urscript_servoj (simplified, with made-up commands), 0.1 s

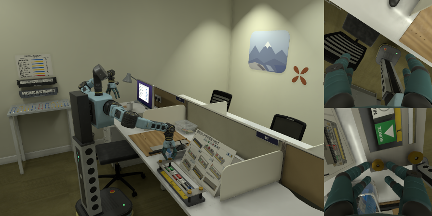R joints 75 103 -97 100 89 -68 -159, 321 -551 838, 0 -1 -100, -92 39 0, 31, tips 18 -24 131, 19 24 131, -19 23 131, -19 -24 131. L joints 151 83 -114 127 -62 115 -22, 310 322 1126, 0 1 -100, 34 -94 -1, 112, tips 19 66 131, 19 -66 131, -19 -66 131, -19 66 131. Torso joints 677. Base. Camera -634 -1800 1672, 56 78 -28, 81 -59 -2
right: servoj([1.3104, 1.7896, -1.6865, 1.7520, 1.5520, -1.1954, -2.7768])
right: rq_move(183)
right: set_thumb([0.018, -0.024, 0.131])
right: set_index([0.019, 0.024, 0.131])
right: set_middle([-0.019, 0.023, 0.131])
right: set_ring([-0.019, -0.024, 0.131])
left: servoj([2.6352, 1.4570, -1.9976, 2.2109, -1.0828, 2.0005, -0.3871])
left: rq_move(0)
left: set_thumb([0.019, 0.066, 0.131])
left: set_index([0.019, -0.066, 0.131])
left: set_middle([-0.019, -0.066, 0.131])
left: set_ring([-0.019, 0.066, 0.131])
set_torso([0.677])
set_base([0.000, 0.000, 0.0000])

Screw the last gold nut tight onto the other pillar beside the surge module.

right: servoj([1.3102, 1.7895, -1.6855, 1.7509, 1.5530, -1.1962, -2.7810])
right: rq_move(188)
right: set_thumb([0.018, -0.021, 0.131])
right: set_index([0.019, 0.021, 0.131])
right: set_middle([-0.019, 0.020, 0.131])
right: set_ring([-0.019, -0.021, 0.131])
set_base([0.000, 0.000, -0.0002])
